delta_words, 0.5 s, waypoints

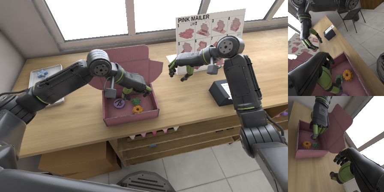R 149 428 429, -12 99 7, -87 -14 48, 34, tips 15 23 124, 21 72 125, 4 71 125, -12 71 122, -28 74 109. L -30 461 335, 0 100 1, -97 0 -24, 33, tips 15 -14 110, 15 -80 112, 6 -43 71, -10 -40 62, -21 -39 56. Base. Head 8 53. Camera 1373, 0 80 60, 100 0 0

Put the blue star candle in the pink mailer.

R right 0 open 1t500500500i500500500m499500500r500500500 L up 9 tipnear 1 open 2t499501501i500499501m500499503r500500503l500500504 B500500500 E500499
